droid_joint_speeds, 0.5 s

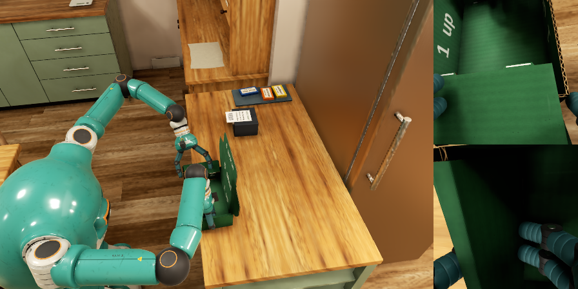R joints 115 43 -73 95 83 -99 -15, 532 -56 876, 15 -16 -97, -1 99 -17, 21, tips 0 -20 144, 12 19 145, -12 18 145. L joints 91 91 -59 119 114 -50 37, 495 161 923, 21 -62 -76, -96 3 -29, 110, tips 0 64 145, 12 -63 147, -12 -63 147. Torso joints 374. Base. Camera 490 -683 1898, 8 70 -71, 99 -14 -3

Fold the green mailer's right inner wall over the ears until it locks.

[-0.11, 0.17, 0.11, 0.13, 0.03, 0.20, -0.06, 1.00, 0.000, 0.002, 0.000, 0.000, -0.001, 0.001, 0.000, -0.003, 0.000, -0.01, 0.00, -0.01, 0.00, 0.00, 0.01, -0.01, 0.25, 0.000, 0.000, 0.000, 0.000, 0.000, 0.000, 0.000, 0.000, 0.000, 0.003, 0.000, 0.000, 0.000]
